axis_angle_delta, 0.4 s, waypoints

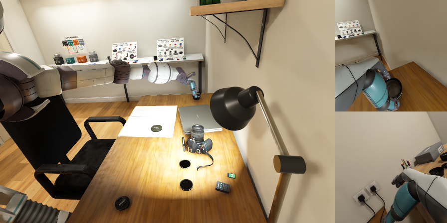R 460 -577 917, 88 32 -35, 39 -90 17, 119, tips 21 -14 152, 30 130 154, 6 130 155. L 924 821 789, 36 -14 -92, -35 -94 0, 41, tips 21 -15 153, 22 -100 154, 9 -54 88. Base. Camera 571 -462 1348, 7 88 -47, 99 -13 -9

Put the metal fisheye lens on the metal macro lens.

right position: 0.0 0.0 0.0; thumb: 0.0 0.0 0.0; index: 0.0 0.0 0.0
left position: 0.0 0.0 0.4; gripper: 2.6; thumb: 0.1 -1.3 -0.1; index: 0.1 1.3 -0.1; middle: 0.0 0.0 -0.5
base: 0.0 0.0 0.0
